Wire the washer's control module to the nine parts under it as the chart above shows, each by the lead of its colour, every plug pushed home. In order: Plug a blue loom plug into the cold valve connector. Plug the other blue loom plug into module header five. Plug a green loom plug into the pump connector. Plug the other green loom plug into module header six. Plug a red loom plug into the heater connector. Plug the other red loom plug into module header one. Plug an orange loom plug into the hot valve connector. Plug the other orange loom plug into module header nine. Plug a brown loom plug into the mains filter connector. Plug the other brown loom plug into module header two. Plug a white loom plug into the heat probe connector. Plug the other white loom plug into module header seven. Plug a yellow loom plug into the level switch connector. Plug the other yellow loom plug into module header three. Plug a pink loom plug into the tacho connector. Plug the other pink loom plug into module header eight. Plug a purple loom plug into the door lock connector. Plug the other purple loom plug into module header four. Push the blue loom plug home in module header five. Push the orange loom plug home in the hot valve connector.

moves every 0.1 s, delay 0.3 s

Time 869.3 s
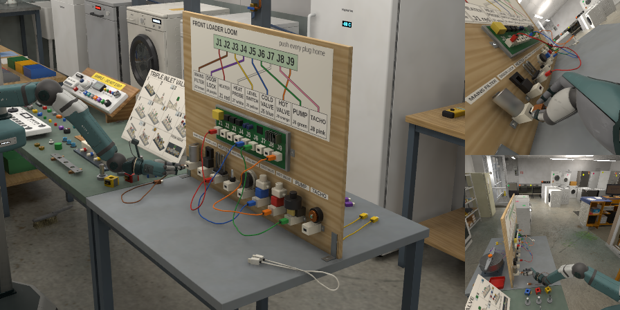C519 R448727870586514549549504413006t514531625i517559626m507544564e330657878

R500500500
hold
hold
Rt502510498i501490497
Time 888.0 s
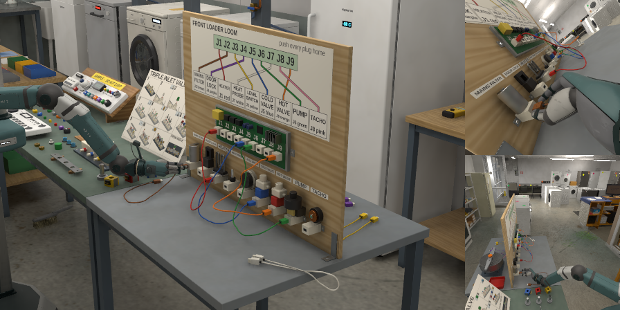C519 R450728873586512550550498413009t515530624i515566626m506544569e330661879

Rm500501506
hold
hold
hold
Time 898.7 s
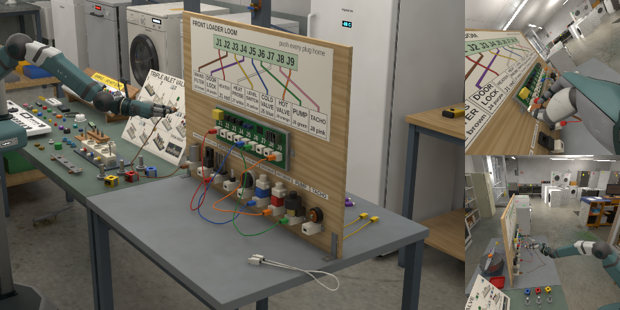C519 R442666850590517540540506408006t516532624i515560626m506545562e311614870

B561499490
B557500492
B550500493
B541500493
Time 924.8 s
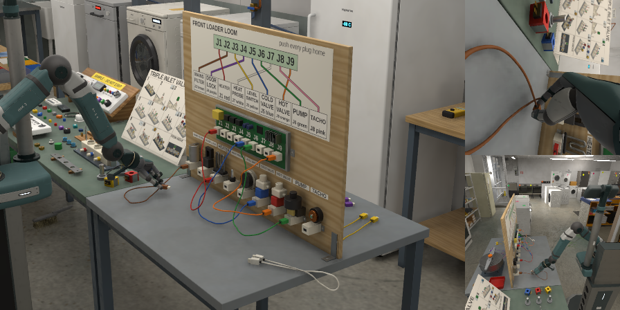C519 R431736851568572485522500598005t515531624i516558626m507544564e357620805

R495503531500495500500
R498505531500495500500
R499506531501496500500
R499507529501496500500
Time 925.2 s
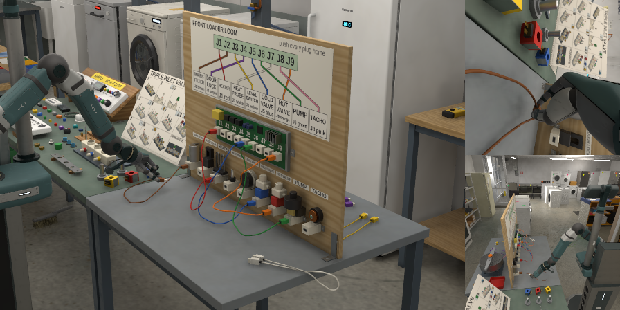C519 R428735862568572489515500599006t515531624i516558626m507545563e353620809

R499512517
R500515504
R499513496
R497509493500500500500
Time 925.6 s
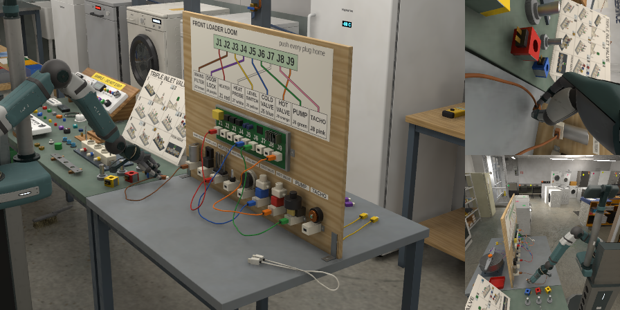C519 R428738876569572494509500600006t515531624i516558626m507545563e354626815

hold
hold
hold
R496495496
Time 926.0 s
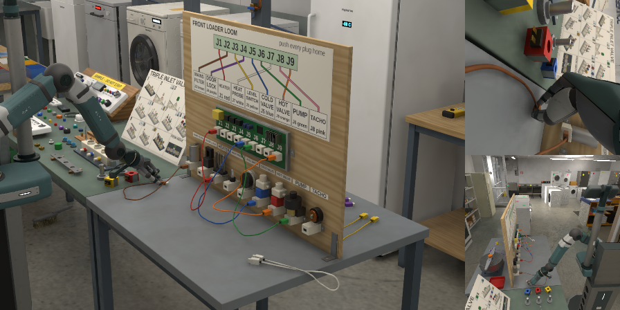C519 R427743875569572494509500600006t515531624i516558626m507545563e355629816

R490490492501501501500
R483490486502504506500
R479492481503507511500
R477495478503510514500
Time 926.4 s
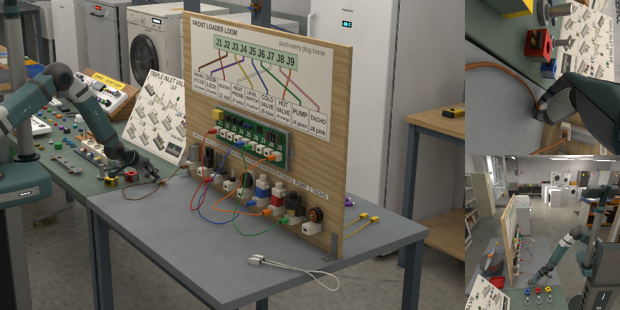C519 R426742874569572494509500600006t515531624i516558626m507545563e355628816

R477497477503511514500
R476498478503511514500
R476500479503511514500
R478503481502510513500
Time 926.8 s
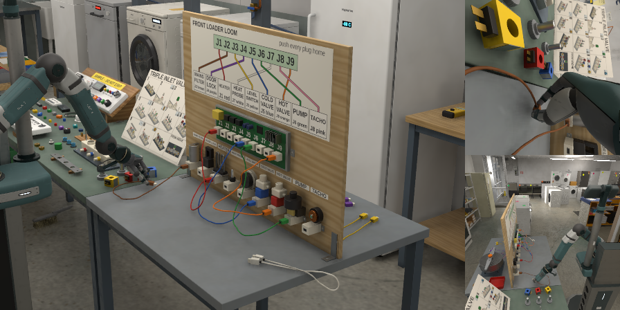C519 R416739866556583490521498598006t515531624i516558626m507545563e351620812

R480505484501509511500
R488503491501505506500
R496501497500502502500
hold
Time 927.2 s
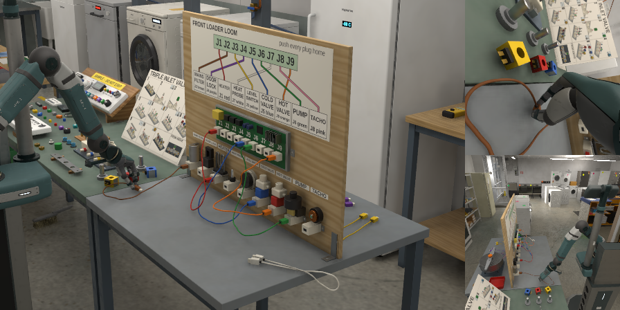C519 R405740857537592487536499593006t515531624i516558626m507545563e347614808

hold
R500504500t501513497i502487496
R500507500t501512497i502489496
R500506500t501510498i502490497
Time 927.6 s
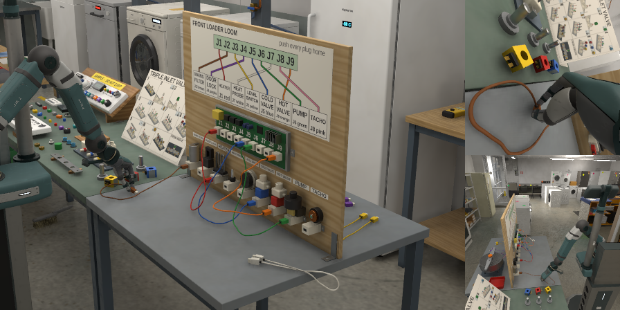C519 R403741856533593486539500592006t515531624i516558626m507545563e347613808

Rt501509498
Ri501491497m500500501
Rt501509498i501492497m500500502
Rt501506499i501494499
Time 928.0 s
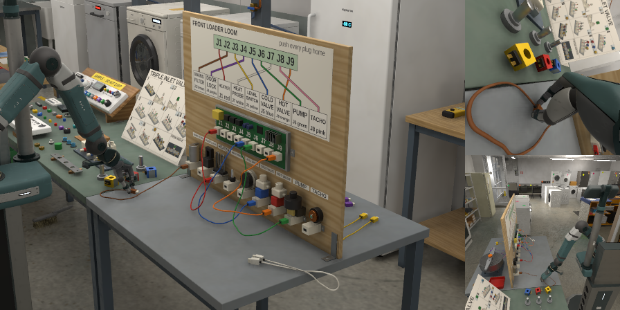C519 R403743856533593486539500592006t515530625i516558626m507545563e348614808

Rt500502500i500498500m500500499
Rt500499500i500501500
Rt500497500i500503500
Rt500495499i500505499
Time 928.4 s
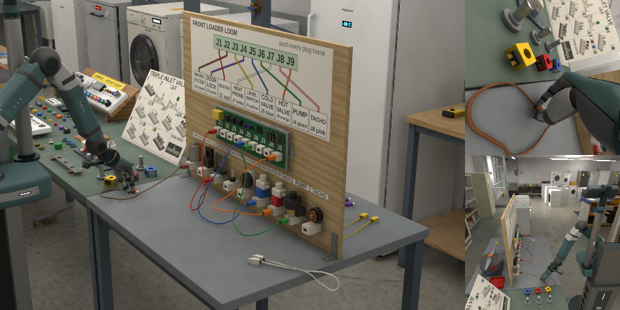C519 R403743856533593486539500592007t515530625i516558627m507545565e348614808

Rt501490499i500514499m500500502
Rt500494499i499515498m500499507
Rt500499500i499508499m500499505
Ri499500500m500500506
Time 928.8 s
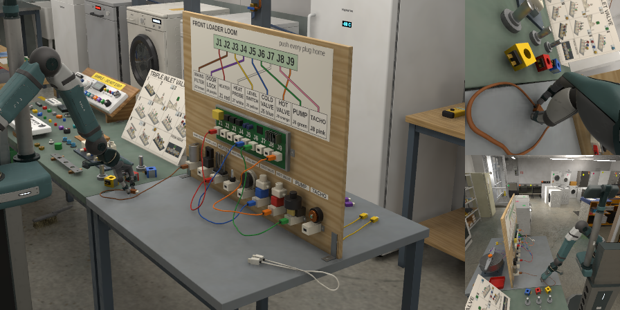C519 R403743856533593486539500592012t514526625i516562626m507545563e348614808

Rm500500505
Rm500500505
hold
hold
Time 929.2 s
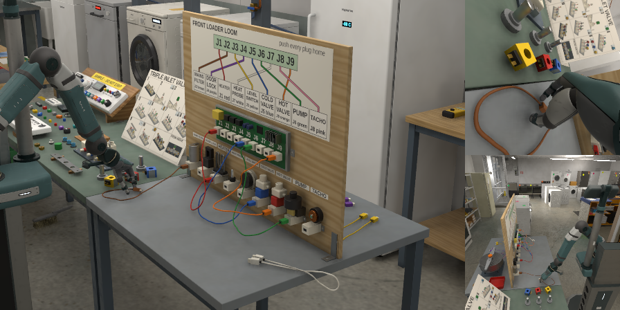C519 R403743856533593486539500592021t515522624i515572625m507544569e348614808

hold
hold
hold
hold
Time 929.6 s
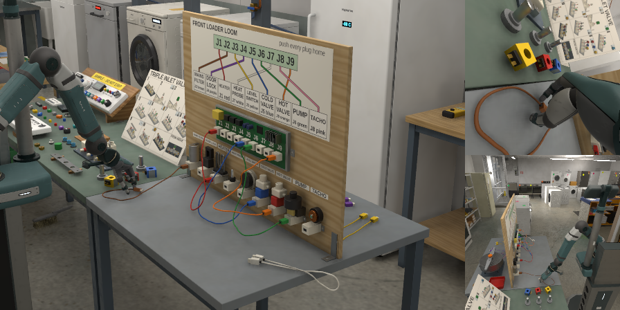C519 R403743856533593486539500592019t515523624i515571625m507544574e348614808

hold
R499486500500501501500
R498474501501503503500
R500476501503510509500
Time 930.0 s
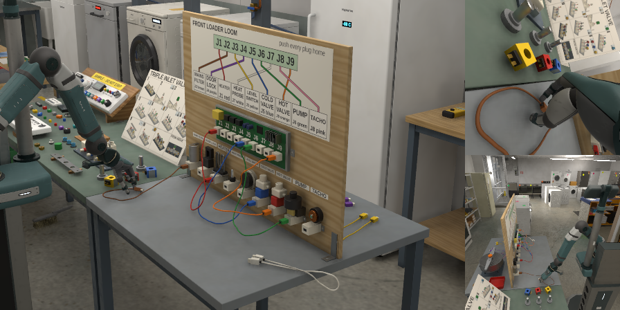C519 R403743856533593486539500592019t515523624i515571625m507544574e348614808

R504486500504518515500
R507493500505522517500
R507495500505523517500
R506495500504523516500
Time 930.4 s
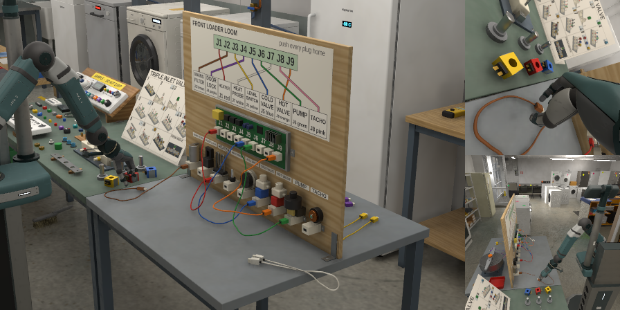C519 R402735856526596486545501589019t515523624i515570625m507544574e344609805

R506495500504523516500
R507495499503524515500
R506496499503524515500
R506496499502525514500
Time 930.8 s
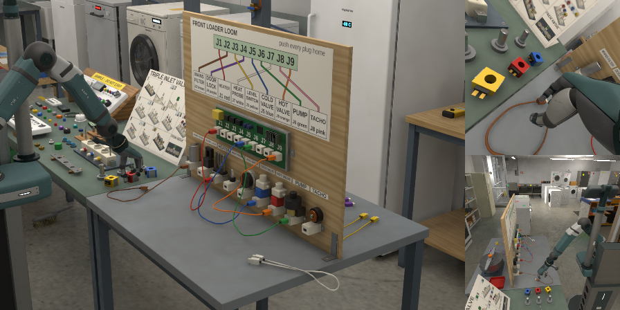C519 R404733856493599491574511566019t515523624i515570625m507544574e345609804

R506496498502525514500
R505496498501525513500
R505496498501526513500
R505496498500526512500
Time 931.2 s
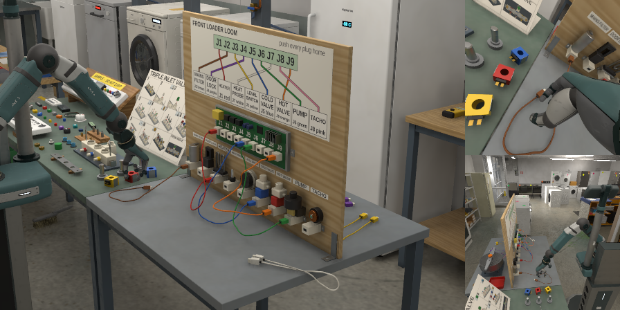C519 R406731856472596500588525540019t515523624i515570625m507544574e347611803

R505496498499526512500
R504496498498526511500
R504496498498527510500
R504496499497527510500
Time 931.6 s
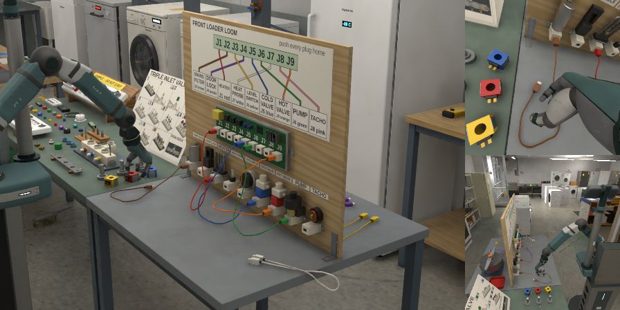C519 R408729856456588517590544500019t515523624i515570625m507544574e350613803

R503496499496526510500
R503496499495526509500
R503496499495527508500
R502495499494527508500
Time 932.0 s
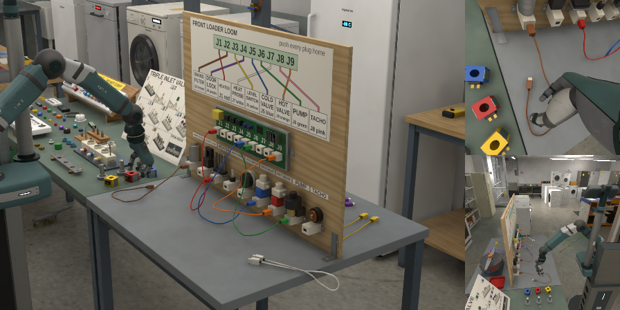C519 R409727856453582533574557465019t515523624i515570625m507544574e352615804

R502495499492527508500
R502495500492526507500
R502495500491526506500
R502495500490526505500
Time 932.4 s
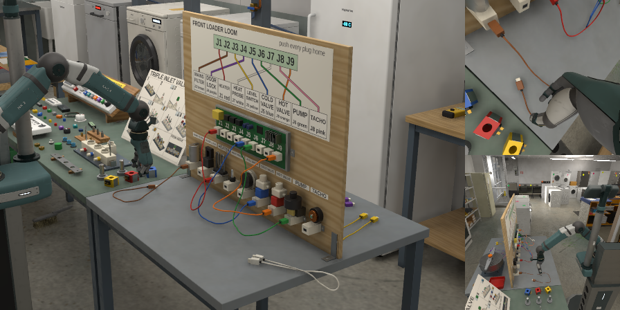C519 R410725856459580544546560435019t515523624i515570625m507544574e354618805

R502495501489526505500
R502495501488526504500
R502495501487525503500
R502494501486525503500
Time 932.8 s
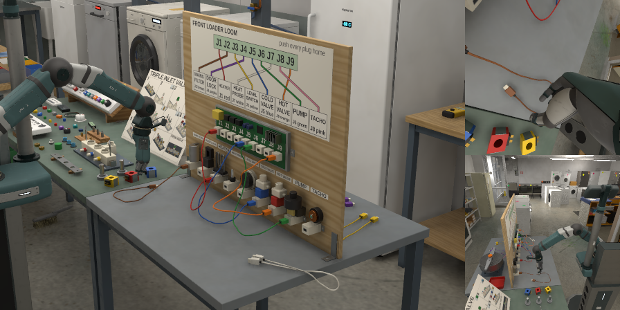C519 R412723856470583547510552415019t515523624i515570625m507544574e357623808

R502495502486523502500
R502496502488518501500
R501497501491513501500
R500498500495507500500
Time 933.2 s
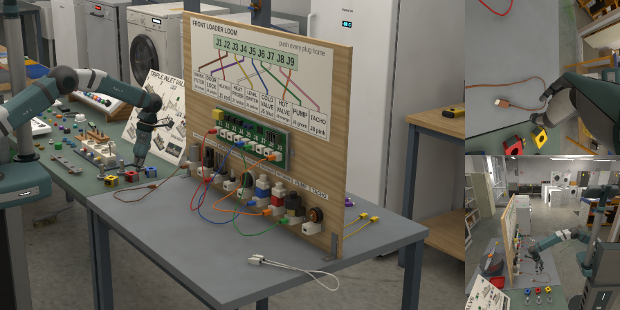C519 R413720857482590539474534410019t515523624i515570625m507544574e360630812

hold
R500500499
R500500499500500500500
R500497499
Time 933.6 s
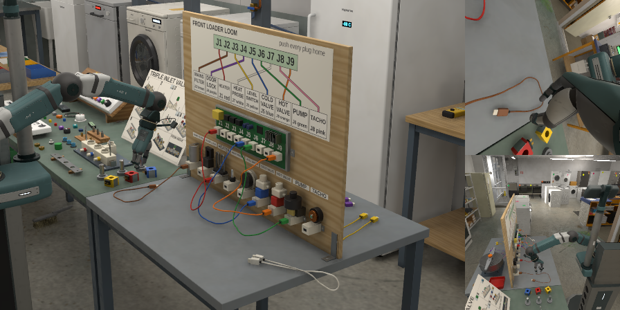C519 R414720857487594532458524412019t515523624i515570625m507544574e362636814

R498485498
R497471495501500499500
R503459485505498497500
R514455475510496493500
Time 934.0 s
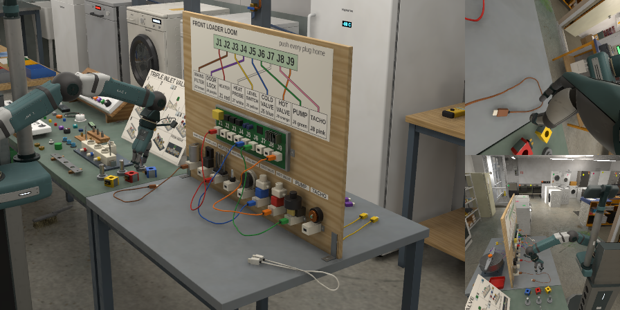C519 R414719857487594532458524412019t515523624i515570625m507544574e362636814

R528464464515494488500
R538478457517493484500
R542486453516492481500
R540488452513491479500
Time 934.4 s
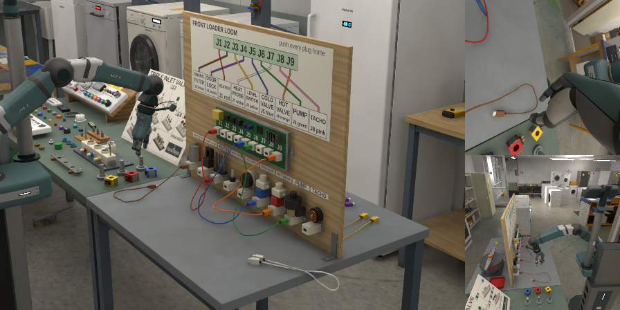C519 R418701849493591542464537414019t515523624i515570625m507544574e357623807

R537488450510491477500
R535488448508491476500
R534488445504491475500
R532488443501492475500
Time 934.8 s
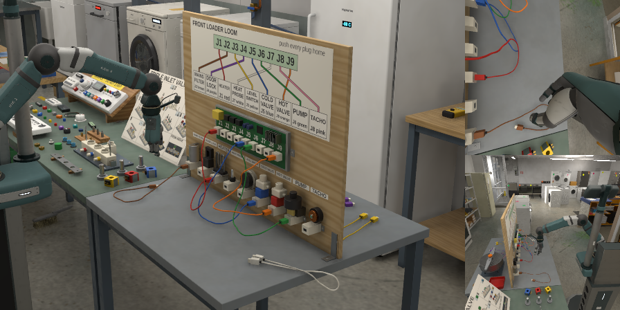C519 R436695829511579560489561422019t515523624i515570625m507544574e352608790

R529488441498493474500
R526488440496494474500
R524488438493494474500
R522489437490495475500
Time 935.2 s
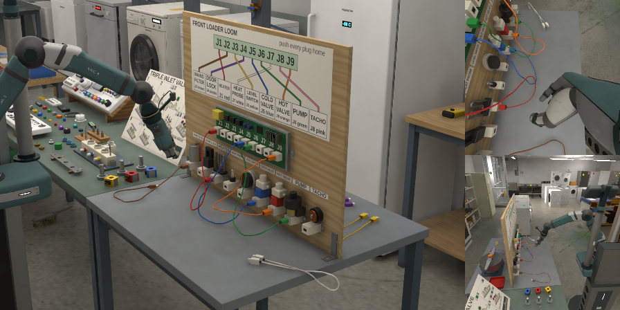C519 R449690809528570566519564425019t515523624i515570625m507544574e346600777

R519489437487496476500
R515489439486498477500
R511492449487499481500
R507495461490500487500
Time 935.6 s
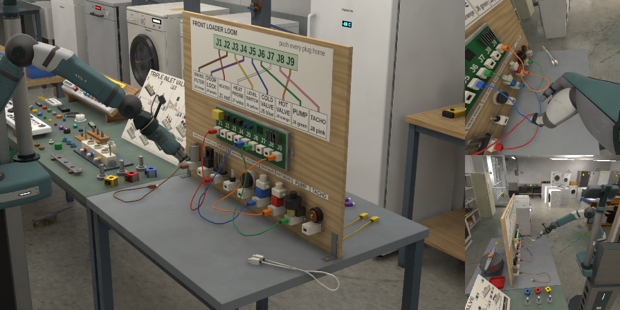C519 R460683780549562561549539422019t515523624i515570625m507544574e342597769

R504497478494501493500
R501499492
hold
hold
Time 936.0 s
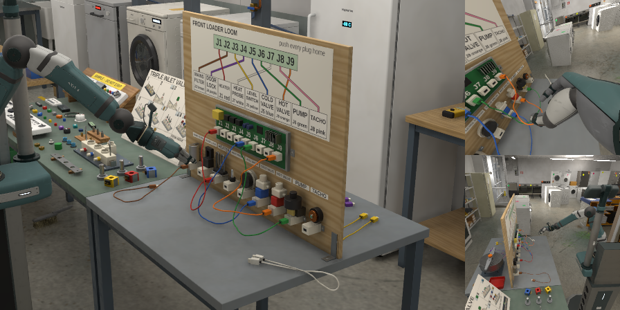C519 R464680762562559552556514419019t515523624i515570625m507544574e342597763

R500500499500500500500
hold
R500500500 B499500500
B494500499
B488500497
B481500496
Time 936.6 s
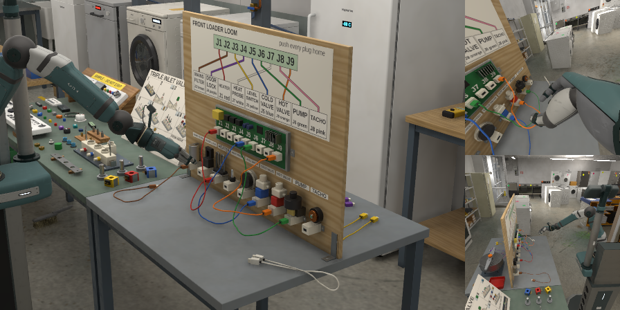C519 R464680760563558551556511418019t515523624i515570625m507544574e342597762

B475500495
B469500494
B464500492
B458500491
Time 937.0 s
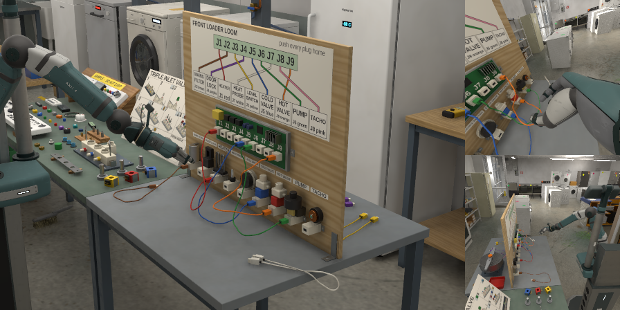C519 R463680762563558551556511418019t515523624i515570625m507544574e339597766

B453500490
B448501489
B445501488
B440501489
